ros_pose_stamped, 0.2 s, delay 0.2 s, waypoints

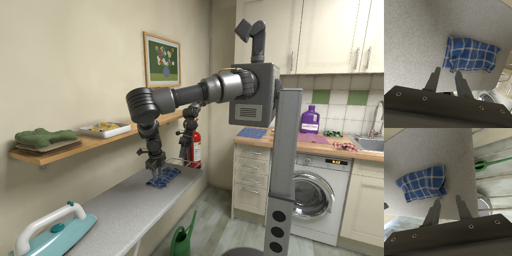R 483 3 976, 13 31 -94, 6 -95 -31, 36. L 473 282 971, 14 -27 -95, -3 -96 27, 36. Base. Camera -136 1072 1451, 44 -87 -23, -89 -45 -1
right_pose: {position: {x: 0.4835, y: 0.0026, z: 0.9760}, orientation: {x: -0.985, y: -0.018, z: -0.067, w: 0.158}}
right_gripper: {position: 0.0362}
left_pose: {position: {x: 0.4731, y: 0.2823, z: 0.9706}, orientation: {x: 0.988, y: -0.003, z: 0.072, w: 0.138}}
left_gripper: {position: 0.0359}
base: {forward: 0.0000, left: 0.0000, turn_left: 0.000}

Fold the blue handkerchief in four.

right_pose: {position: {x: 0.4789, y: 0.0115, z: 0.9660}, orientation: {x: -0.985, y: -0.018, z: -0.066, w: 0.158}}
right_gripper: {position: 0.0272}
left_pose: {position: {x: 0.4709, y: 0.2756, z: 0.9606}, orientation: {x: 0.992, y: -0.003, z: 0.062, w: 0.114}}
left_gripper: {position: 0.0269}
base: {forward: 0.0004, left: 0.0000, turn_left: 0.000}
